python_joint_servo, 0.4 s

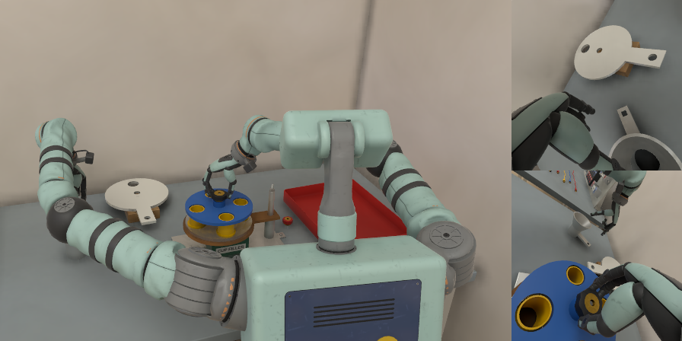R joints 114 29 -70 83 107 -72 42, 531 142 166, 0 1 -100, 50 87 1, 33, tips 11 17 104, 21 63 105, 5 62 105. L joints 83 73 -45 49 121 -108 20, 612 496 112, -37 2 -93, -91 18 36, 60, tips 13 10 103, 13 -88 104, 5 -37 63. Torso joints 142. Base. Camera -592 305 812, 87 -19 -45, -19 -98 5
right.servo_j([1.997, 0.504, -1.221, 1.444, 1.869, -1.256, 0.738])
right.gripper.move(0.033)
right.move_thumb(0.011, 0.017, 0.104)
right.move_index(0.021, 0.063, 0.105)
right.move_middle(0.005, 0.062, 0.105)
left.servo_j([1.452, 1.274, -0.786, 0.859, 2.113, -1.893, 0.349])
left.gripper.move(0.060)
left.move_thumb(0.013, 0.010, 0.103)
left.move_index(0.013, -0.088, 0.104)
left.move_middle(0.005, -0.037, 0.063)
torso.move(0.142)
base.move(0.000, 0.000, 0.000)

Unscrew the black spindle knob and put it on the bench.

right.servo_j([1.996, 0.533, -1.223, 1.489, 1.868, -1.259, 0.763])
right.gripper.move(0.037)
right.move_thumb(0.011, 0.014, 0.104)
right.move_index(0.021, 0.065, 0.106)
right.move_middle(0.005, 0.064, 0.106)
left.servo_j([1.451, 1.276, -0.786, 0.867, 2.114, -1.893, 0.355])
left.gripper.move(0.061)
left.move_thumb(0.013, 0.011, 0.103)
left.move_index(0.013, -0.089, 0.104)
left.move_middle(0.005, -0.036, 0.063)
